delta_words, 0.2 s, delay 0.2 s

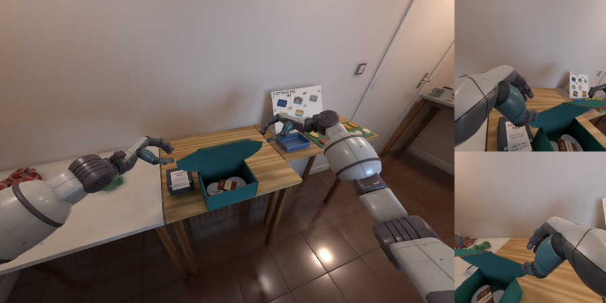R 189 447 678, -77 62 -17, -38 -23 89, 36, tips 21 29 153, 30 85 154, 6 86 154. L -231 435 518, 73 59 35, 27 23 -94, 32, tips 22 -33 152, 30 -84 154, 6 -86 154. Base. Head -7 39. Camera 680, 0 63 78, 100 0 0

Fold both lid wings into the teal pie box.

R right 19 down 30 near 12 tipnear 6 cw 4 tipleft 4 close 2t500501500i500501500m500499500 L left 17 down 38 near 22 tipnear 2 ccw 5 tipright 6 open 2t500502501i500499500m500501501 B500500500
